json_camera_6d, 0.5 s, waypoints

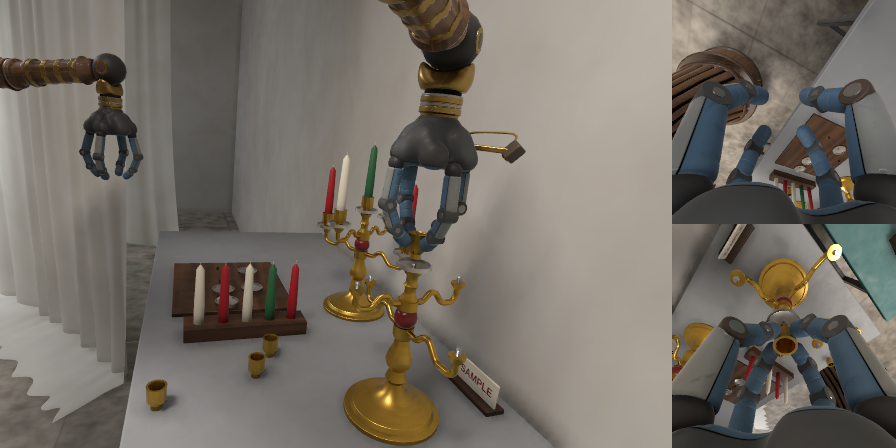R 129 19 635, -11 97 24, -94 -2 -34, 24, tips 0 -20 179, 23 0 178, 0 24 179, -21 1 179. L -649 -151 1192, -11 97 24, -5 -24 97, 59, tips 0 40 179, 39 0 179, 0 -39 179, -39 0 179. Camera 468, 11 -97 -24
{"right": {"position": [0.129, 0.019, 0.635], "rotation": [0.326, 0.259, -0.909, -0.939, -0.024, -0.344], "gripper": 0.024, "thumb": [0.000, -0.020, 0.179], "index": [0.023, 0.000, 0.178], "middle": [0.000, 0.024, 0.179], "ring": [-0.021, 0.001, 0.179]}, "left": {"position": [-0.649, -0.151, 1.192], "rotation": [-0.993, -0.091, -0.073, -0.049, -0.244, 0.969], "gripper": 0.059, "thumb": [0.000, 0.040, 0.179], "index": [0.039, 0.000, 0.179], "middle": [0.000, -0.039, 0.179], "ring": [-0.039, 0.000, 0.179]}}

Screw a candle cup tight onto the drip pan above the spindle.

{"right": {"position": [0.129, 0.032, 0.640], "rotation": [0.324, 0.282, -0.903, -0.938, -0.031, -0.346], "gripper": 0.010, "thumb": [0.000, -0.009, 0.173], "index": [0.009, 0.001, 0.171], "middle": [0.000, 0.008, 0.171], "ring": [-0.005, 0.000, 0.170]}, "left": {"position": [-0.649, -0.151, 1.192], "rotation": [-0.993, -0.090, -0.073, -0.049, -0.243, 0.969], "gripper": 0.059, "thumb": [0.000, 0.041, 0.179], "index": [0.039, 0.000, 0.179], "middle": [0.000, -0.039, 0.179], "ring": [-0.039, 0.000, 0.179]}}
